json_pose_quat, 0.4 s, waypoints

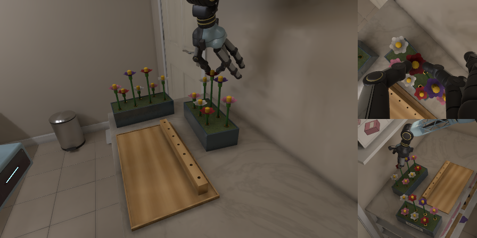R 799 450 260, 25 28 -93, 78 -63 2, 22, tips 0 -24 175, 30 103 172, 0 21 177, -30 106 172. Camera 543 -266 479, 13 85 -51, 98 -18 -5
{"arm": {"position": [0.799, 0.450, 0.260], "rotation": [0.073, -0.884, -0.426, -0.179], "gripper": 0.022, "thumb": [0.000, -0.024, 0.175], "index": [0.030, 0.103, 0.172], "middle": [0.000, 0.021, 0.177], "ring": [-0.030, 0.106, 0.172]}}

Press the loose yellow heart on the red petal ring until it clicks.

{"arm": {"position": [0.796, 0.447, 0.277], "gripper": 0.000, "thumb": [0.000, -0.012, 0.171], "index": [0.030, 0.120, 0.160], "middle": [0.000, 0.003, 0.170], "ring": [-0.030, 0.122, 0.159]}}
